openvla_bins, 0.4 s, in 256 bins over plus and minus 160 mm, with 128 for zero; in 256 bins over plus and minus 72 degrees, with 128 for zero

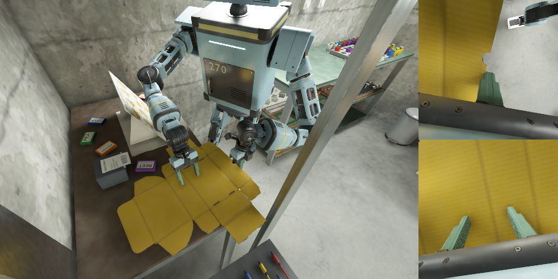R -88 166 839, 17 87 47, -80 40 -44, 69. L 145 119 886, 0 72 69, 80 -41 43, 0. Base. Camera 719, 2 -72 -69

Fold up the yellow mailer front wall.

128 128 128 128 128 128 162 121 119 112 128 128 128 0 128 128 128
